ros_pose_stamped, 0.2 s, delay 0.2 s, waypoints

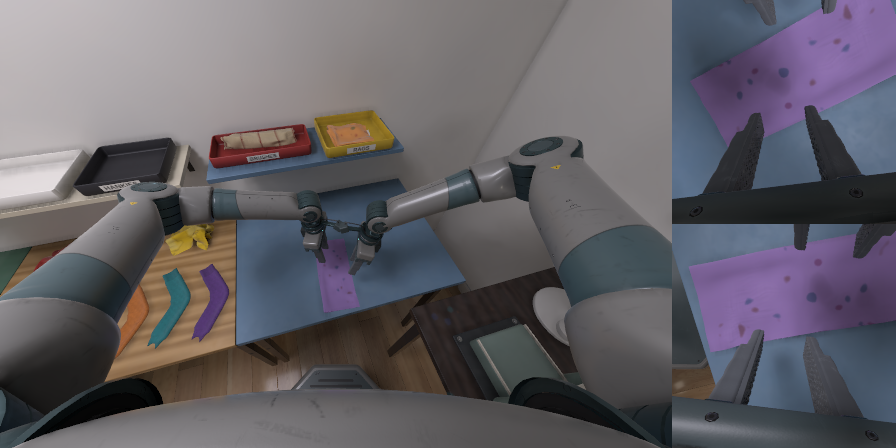R 508 -61 91, -4 22 -97, 99 -15 -8, 44. L 555 45 95, 2 -12 -99, -99 17 -4, 46. Base. Head 0 52. Camera 133 0 807, 62 0 -79, 0 -100 0
right_pose: {position: {x: 0.5083, y: -0.0615, z: 0.0914}, orientation: {x: -0.756, y: -0.644, z: -0.055, w: 0.098}}
right_gripper: {position: 0.0442}
left_pose: {position: {x: 0.5549, y: 0.0450, z: 0.0952}, orientation: {x: 0.643, y: -0.763, z: 0.053, w: 0.032}}
left_gripper: {position: 0.0461}
base: {forward: 0.0000, left: 0.0000, turn_left: 0.000}
head: {pan: -0.001, tilt: 0.902}

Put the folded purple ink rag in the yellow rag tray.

right_pose: {position: {x: 0.5292, y: -0.0462, z: 0.0872}, orientation: {x: -0.672, y: -0.735, z: -0.055, w: 0.074}}
right_gripper: {position: 0.0488}
left_pose: {position: {x: 0.5293, y: 0.0543, z: 0.0901}, orientation: {x: 0.733, y: -0.676, z: 0.061, w: 0.051}}
left_gripper: {position: 0.0459}
base: {forward: 0.0001, left: 0.0004, turn_left: -0.001}
head: {pan: -0.001, tilt: 0.901}
